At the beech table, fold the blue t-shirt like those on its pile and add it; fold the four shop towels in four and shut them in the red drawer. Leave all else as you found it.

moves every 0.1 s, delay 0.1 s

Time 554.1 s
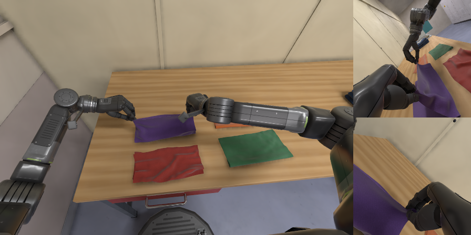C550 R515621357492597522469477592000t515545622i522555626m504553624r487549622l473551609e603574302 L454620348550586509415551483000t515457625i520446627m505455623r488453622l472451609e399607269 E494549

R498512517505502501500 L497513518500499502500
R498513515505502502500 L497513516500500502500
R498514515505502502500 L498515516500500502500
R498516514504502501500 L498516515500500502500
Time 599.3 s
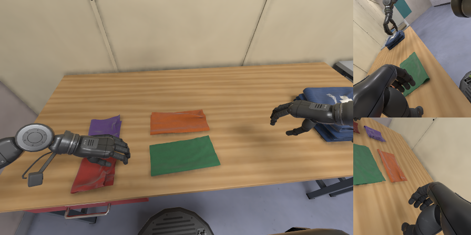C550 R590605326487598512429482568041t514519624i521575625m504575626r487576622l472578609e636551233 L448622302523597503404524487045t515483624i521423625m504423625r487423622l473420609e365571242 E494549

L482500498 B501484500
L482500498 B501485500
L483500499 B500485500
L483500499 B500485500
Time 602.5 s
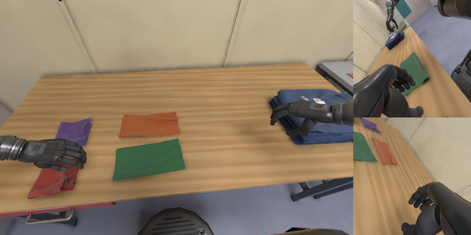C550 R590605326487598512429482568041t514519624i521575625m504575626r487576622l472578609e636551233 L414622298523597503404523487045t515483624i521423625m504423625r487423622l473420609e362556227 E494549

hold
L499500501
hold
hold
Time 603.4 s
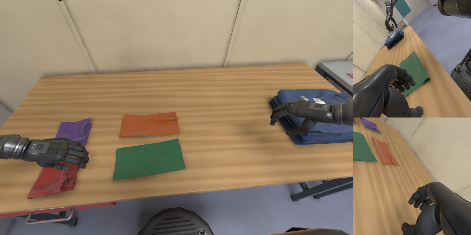C550 R590605326487598512429482568041t514519624i521575625m504575626r487576622l472578609e636551233 L416622299521598503403521487045t515483624i521423625m504423625r487423622l473420609e362557227 E494549

L533507516499499507500
L533510516499499508500t500499500l500501500
L532513515499498508500m500501500
L530514514499498508500
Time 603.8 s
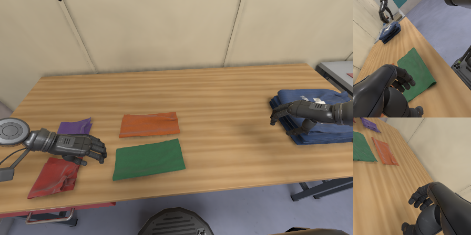C550 R590605326487598512429482568041t514519624i521575625m504575626r487576622l472578609e636551233 L429626304511599501402511485045t515483624i521423625m504423625r487423622l473421609e363566236 E494549

L526516512500499507500
L524519511500499506500
L519522510
L515524508
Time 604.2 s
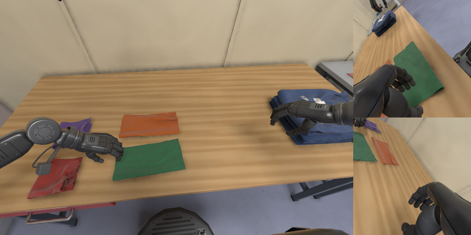C550 R590605326487598512429482568041t514519624i521575625m504575626r487576622l472578609e636551233 L439633309502600500402502483044t515483624i521423625m504424625r487423622l473421609e367575246 E494549

L510520505
L506514503
L502506502
hold
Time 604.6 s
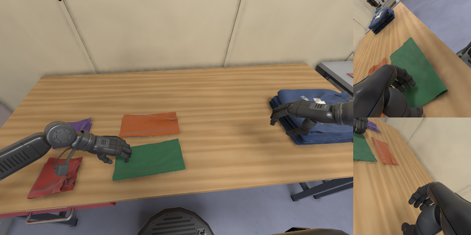C550 R590605326487598512429482568041t514519624i521575625m504575626r487576622l472578609e636551233 L443640311502600500402502483044t515483624i521423625m504424625r487423622l473421609e370581250 E494549

hold
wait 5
L500503501
L499507501
L499509500
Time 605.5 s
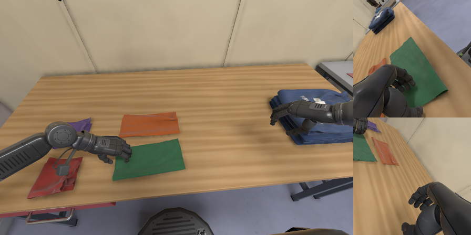C550 R590605326487598512429482568041t514519624i521575625m504575626r487576622l472578609e636551233 L443641311502600500402502482044t515483624i521423625m504424625r487423622l473421609e370581251 E494549

L499508500
L500505500
hold
hold
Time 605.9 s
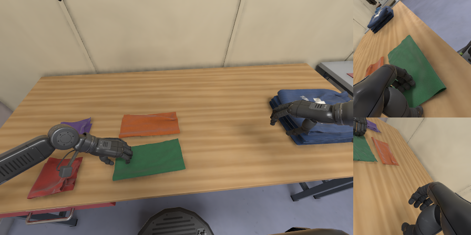C550 R590605326487598512429482568041t514519624i521575625m504575626r487576622l472578609e636551233 L443644311502600500402502483044t515483624i521423625m504424625r487423622l473421609e371583251 E494549

hold
L499502500
Lm500499500
Li500500501m500499501
L499503501t500501501
Lm500499501
L499503500
L499503500
Lt500499500i500502500m501500500r500503500l500502500
L498503500t500498499m500502500
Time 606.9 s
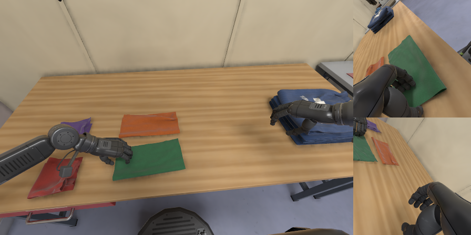C550 R590605326487598512429482568041t514519624i521575625m504575626r487576622l472578609e636551233 L443644312502600501402502482043t515483625i521424626m504424625r487423622l473421609e371583251 E494549

L497503500t500496500i500504500m500503500
L496503500t500495499i500504499m500501500r500506500l500506500
L495503500t501490499i500507499m500502500r500506500l500506500
L495503500t501483496i500510498m500504499r500506500l500506500
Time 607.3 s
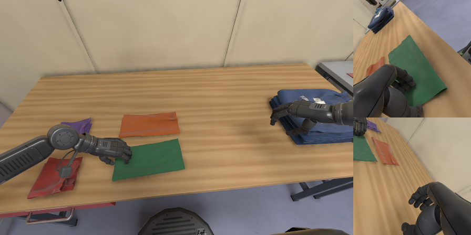C550 R590605326487598512429482568041t514519624i521575625m504575626r487576622l472578609e636551233 L442644311502600501402502482038t515479624i521427625m504426625r487428622l473426609e370582250 E494549

L495502500t502478494i499513497m500506498
L495502500t501482495i499512498m500507499r500503500l500504500
L496502500i500509498m500506499r500503500l500504500
L496502500t500494499i500506499m500505500r500504500l500504500
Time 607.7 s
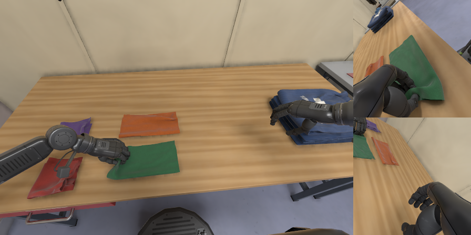C550 R590605326487598512429482568041t514519624i521575625m504575626r487576622l472578609e636551233 L441644311502600501402502483006t517457619i520439623m504433623r487433622l472431609e370582250 E494549

L496502499t500495499i500506499m500504500r500505500l500504500
L496503499i500506499m500504500r500505500l500504500
L496503500t500494498i500507499l500504500
L495503500t501493498i500508498m500503500r500503500l500504500
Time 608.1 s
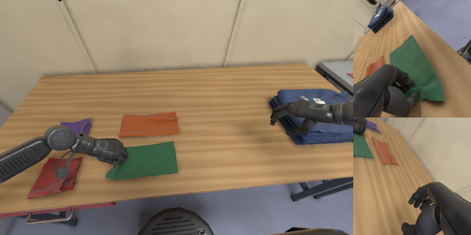C550 R590605326487598512429482568041t514519624i521575625m504575626r487576622l472578609e636551233 L440644311502600501402502482001t516456620i521441623m504438623r487439622l472436609e370582249 E494549

L495503499m500503500r500503500
L495504499t501492497i499509498m500503500l500503500
L495504499t501491497m500503500r500503500
L494503500i500510497l500502500
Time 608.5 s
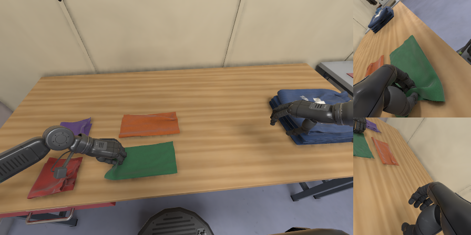C550 R590605326487598512429482568041t514519624i521575625m504575626r487576622l472578609e636551233 L439644311502600501402502483000t516455620i521441624m504442623r487442622l472440609e369581249 E494549

L494504500t501490496i500511496m500503499r500502500l500502500
L495504500t501489495i500512496r500502500l500502500
L495504499l500502500
Lt501489496
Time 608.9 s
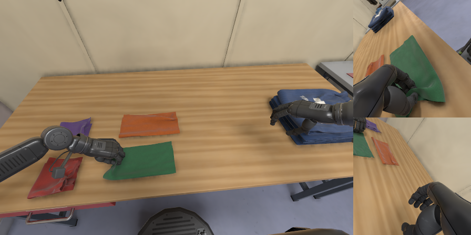C550 R590605326487598512429482568041t514519624i521575625m504575626r487576622l472578609e636551233 L438644311502600501402502482000t517455621i521441625m504443623r487444622l472443609e369581248 E494549

L497503499m500502500r500501500
hold
Lt501489495i499513496m500503499r500501500l500501500
Lt501488495r500502499
Lm500503499
Ll500501500
Li499513495m500503499r500501500
Lt501487494i499514495
L498501500
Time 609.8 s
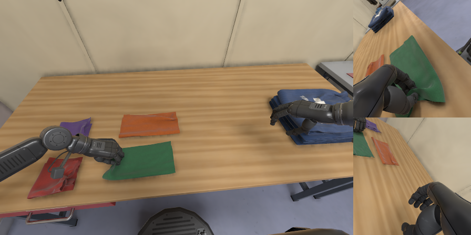C550 R590605326487598512429482568041t514519624i521575625m504575626r487576622l472578609e636551233 L438644311502600501402502482000t516455621i521442625m504444624r487447621l472445609e369581248 E494549

L498497500
L499492500
L501486501m500503499l501501500
L503484501499500501500
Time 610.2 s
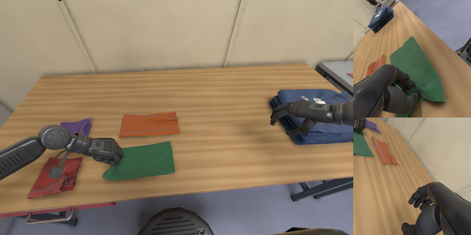C550 R590605326487598512429482568041t514519624i521575625m504575626r487576622l472578609e636551233 L438642310502600500402502482000t516455621i521442625m504445624r487448621l472445609e369580248 E494549

L504484501
L506485502499500502500t501486494
L507486502499500503500
L507488502500500503500
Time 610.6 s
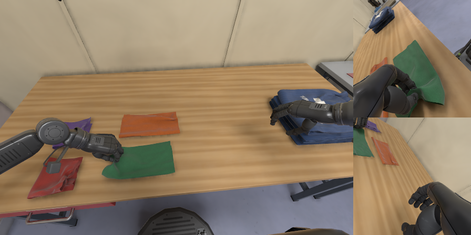C550 R590605326487598512429482568041t514519624i521575625m504575626r487576622l472578609e636551233 L440635311499600499402499482000t516455621i521442625m504445624r487448621l473446609e369579249 E494549

L505492502500500503500i499514495r500501500
L503495501m501503499
hold
Ll500501500
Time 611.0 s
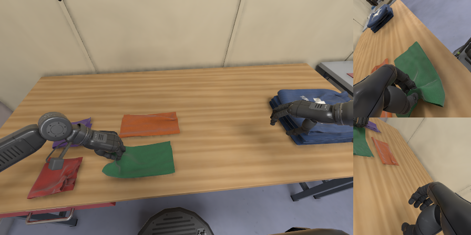C550 R590605326487598512429482568041t514519624i521575625m504575626r487576622l472578609e636551233 L441632311496600499402496482000t516455622i521442626m504445624r487449621l473446609e369578252 E494549

L500499501i499514495
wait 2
L500499500t501485494m500504499
L501498500500500501500
L503495501500500502500
L506493502499500503500i498515494m500504498r500501500l500501500
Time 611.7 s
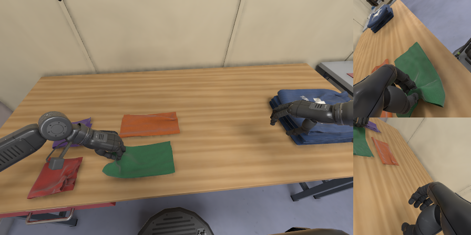C550 R590605326487598512429482568041t514519624i521575625m504575626r487576622l472578609e636551233 L442632311496600499402495482000t516455622i522442626m504445624r487449621l473447609e370578252 E494549

L509491502499500504500t501484493
L511489502499500504500
L514488502499500505500
L517488502499500506500
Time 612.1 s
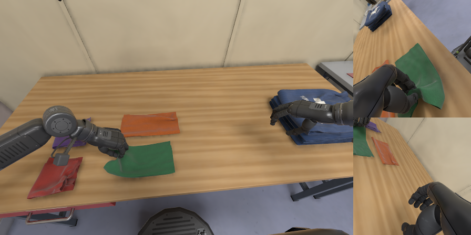C550 R590605326487598512429482568041t514519624i521575625m504575626r487576622l472578609e636551233 L445629312491600498402490482000t516455622i520442626m504446624r487450621l473448609e371579257 E494549

L520489503499501507500
L522489503499501508500
L523490503499501509500
L523491503499501509500
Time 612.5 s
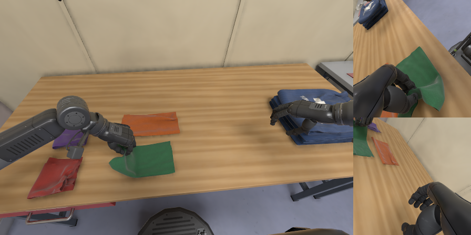C550 R590605326487598512429482568041t514519624i521575625m504575626r487576622l472578609e636551233 L453624313481598497403481483000t516455622i520442626m504446624r487450621l473448609e377580267 E494549

L523494503498501509500
L524498503498501509500
L524501503499500509500
L524504503499500509500
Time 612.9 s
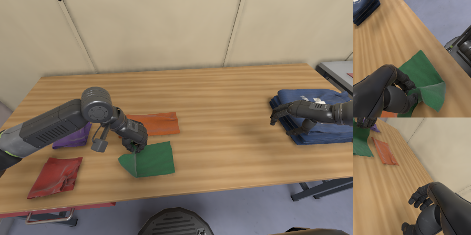C550 R590605326487598512429482568041t514519624i521575625m504575626r487576622l472578609e636551233 L462622314468595495406468485000t516455622i520442626m504446624r487450621l473448609e387581280 E494549

L524507503499500509500
L523509503499500509500
L522510503499500509500e532499522
L521511502499500510500
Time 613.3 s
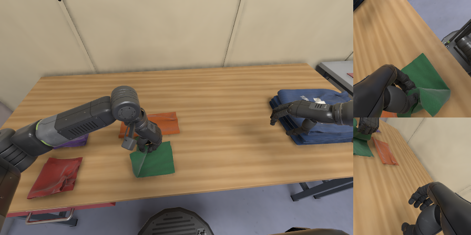C550 R590605326487598512429482568041t514519624i521575625m504575626r487576622l472578609e636551233 L471624315456590493411456486000t516455622i520442626m504446624r487450621l473448609e399583290 E494549

L519513502499500509500
L517516501499500509500
L516518502499500508500
L514519501499501508500
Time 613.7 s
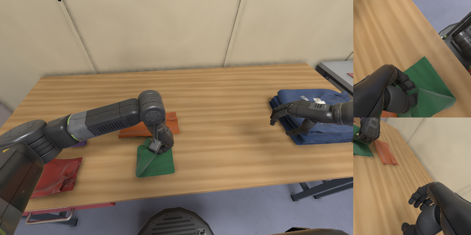C550 R590605326487598512429482568041t514519624i521575625m504575626r487576622l472578609e636551233 L479630316445583491418444487000t516455622i520442626m504446624r487450621l473448609e412583297 E494549

L511517501499500507500
L508515500499500506500
L505512500499500504500
L503510500500500503500
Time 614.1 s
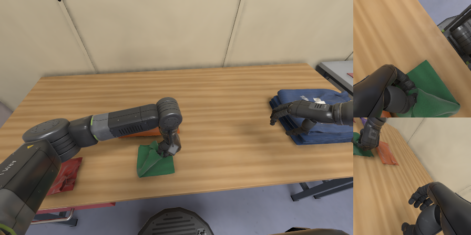C550 R590605326487598512429482568041t514519624i521575625m504575626r487576622l472578609e636551233 L484637316436576490425436488000t516455622i520442626m504446624r487450621l473448609e421585300 E494549

L502506500
L500504500500500501500
hold
hold
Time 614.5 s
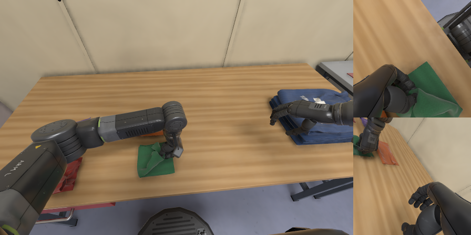C550 R590605326487598512429482568041t514519624i521575625m504575626r487576622l472578609e636551233 L485640316434574489427433488000t516455622i520442626m504446624r487450621l473448609e424586300 E494549

hold
L500499500500500498500t502486494i500514495l500499500
L501499501500500496500t501496498i500508497m500500499r500496500l499496500
L501499501501500493500t500507502i501501499m500496501r500492500l499492500
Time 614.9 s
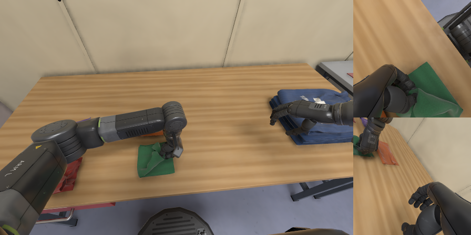C550 R590605326487598512429482568041t514519624i521575625m504575626r487576622l472578609e636551233 L485640316435575489426434488000t516455622i521442626m504446624r487450621l473448609e424586300 E494549

L501499500502500490500t499509502i500499499r500492500l499492500
L501498500502500487500t499515502i500493500m500491501r500491500l500492500
L502498500502500485500t499508501i500496500m500497500r500497500l501496500
L502498499502501485500t500508500i500494500m500494500r500493500l501493500
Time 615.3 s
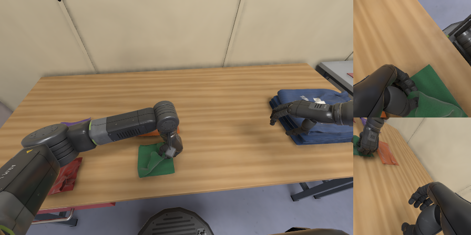C550 R590605326487598512429482568041t514519624i521575625m504575626r487576622l472578609e636551233 L486640317447584491417446487013t515467624i521439625m504439625r487440621l472438609e419588298 E494549

L502499498503501485500t500502500i500499500m500498500r500497500l500497500
L502499497502501484500t500506500i500493500m500493500r500492500l500492500
L502499496502501484500t500502500i500498500m500498500r500498500l500497500
L502499496502502485500t500507500i500493500m500493500r500493500l500493500
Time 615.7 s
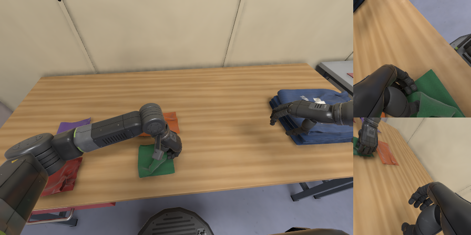C550 R590605326487598512429482568041t514519624i521575625m504575626r487576622l472578609e636551233 L488640316466594495407466487023t515472624i521434625m504434625r487433621l472431609e410591292 E494549

L504499494502502485500t500502500i500498500m500498500r500498500l500498500
L506498493501503485500t500507500i500493500m500493500r500493500l500493500
L508498491501504485500t500502500i500498500m500498500r500498500l500498500
L508498490501504486500t500507500i500494500m500494500r500494500l500494500
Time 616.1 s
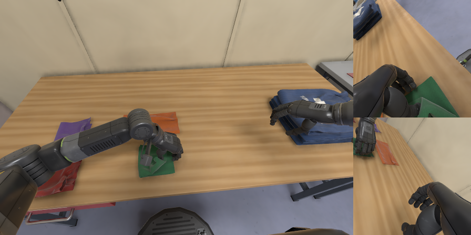C550 R590605326487598512429482568041t514519624i521575625m504575626r487576622l472578609e636551233 L492640314486599498402486490034t515477624i521429625m504428625r487428621l472426610e404595286 E494549

L509498489501504486500t500502500i500498500m500498500r500498500l500499500
L512498488501503488500t500504500i500496500m500496500r500496500l500496500
L514499487501503490500i500498500m500498500r500498500l500498500
L514499487500503491500t500503500i500498500m500498500r500498500l500497500
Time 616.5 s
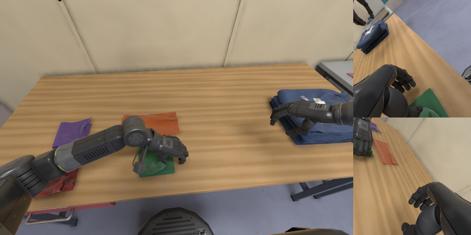C550 R590605326487598512429482568041t514519624i521575625m504575626r487576622l472578609e636551233 L497639309504600500400504494042t514481624i521425625m504424625r487424621l472422610e400599280 E494549

L512498490500503491500
L509496493500502493500i500499500
L506493496500500495500
L505489497500498496500
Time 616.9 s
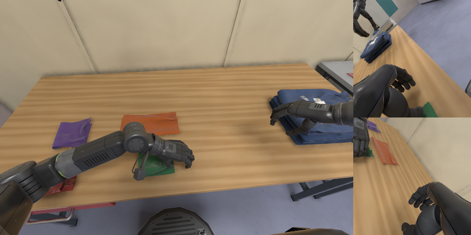C550 R590605326487598512429482568041t514519624i521575625m504575626r487576622l472578609e636551233 L502638306514599500401514498046t514484624i521423625m504423625r487423621l472420610e400602277 E494549

L505486498500498496500
L504482499500498496500e498496503
L503479499500498496500
L501477499500498496500
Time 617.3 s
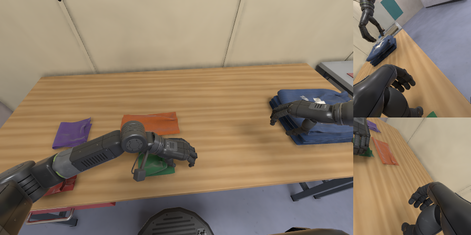C550 R590605326487598512429482568041t514519624i521575625m504575626r487576622l472578609e636551233 L504632305520598501402520495046t514484624i521423625m504423625r487423621l472420610e400602277 E494549

L501477499500499497500
L500482500500499498500
L500489500
L499495501
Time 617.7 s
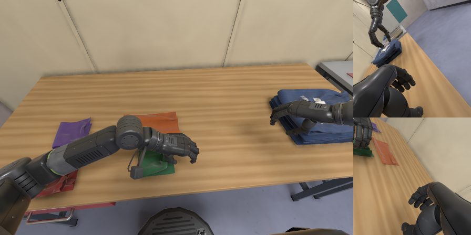C550 R590605326487598512429482568041t514519624i521575625m504575626r487576622l472578609e636551233 L505624304523597501403523493046t514484624i521423625m504423625r487423621l472420610e399600279 E494549

L499497501500500499500
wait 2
L499500500
L498500501500500501500t501499500i500501500l500501500
L495499501
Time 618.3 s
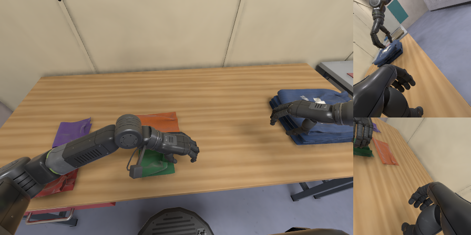C550 R590605326487598512429482568041t514519624i521575625m504575626r487576622l472578609e636551233 L505623305524597501403524493046t514484624i521423625m504423625r487423621l472420610e399599279 E494549

L490498503500500503500r500503500l500504500
L484497504499499505500t500493500i500503500m500502500
L478497505499499507500t500498500i500502500r500502500l500500499
L473497505499499509500t500496500i500505500m500505500r500505500l500504500
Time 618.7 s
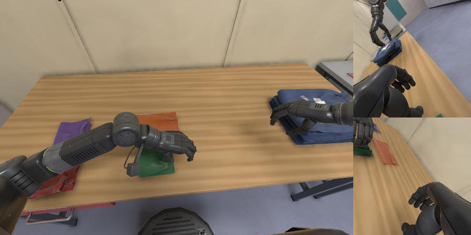C550 R590605326487598512429482568041t514519624i521575625m504575626r487576622l472578609e636551233 L503623305521598501403521493044t515483624i521424625m504423625r487424621l472423610e397597279 E494549

L469498506499499510500t500496500i500505500m500505500l500504500
L468498506499498511500m500505500r500505500l500506500
L468499506499498511500t500492500i500505500m500509500r500505500l500505500
L467500506499499513500t500496500i500505500m500505500r500505500l500505500
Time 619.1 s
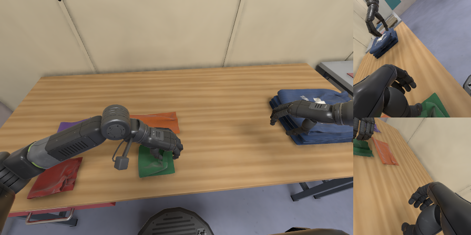C550 R590605326487598512429482568041t514519624i521575625m504575626r487576622l472578609e636551233 L490622308507600500401507491032t515477624i521430625m504429625r487430621l472427609e392592279 E494549

L466503506499500514500t500492500i500509500m500505500r500505500l500505500
L465507506499500515500t500496500i500505500m500505500r500505500l500506500
L469511506498500515500t500496500i500505500m500505500r500505500l501506500
L475514505498500514500t500496500i500505500m500505500r500505500l501506500
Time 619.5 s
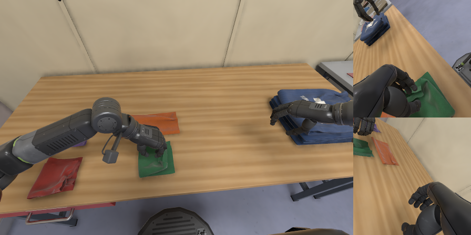C550 R590605326487598512429482568041t514519624i521575625m504575626r487576622l472578609e636551233 L476623310488599499401488490017t515469624i521438625m504436625r487436621l472434609e388586279 E494549

L483517503499500510500t500496500i500505500m500505500r500505500l500506500
L490520502500500505500t500495500i500505500m500505500r500505500l500505500
L495519501t500495500i500505500m500505500r500505500l500505500
L497515501t499495500i500505500m500505500r500505500l500506500
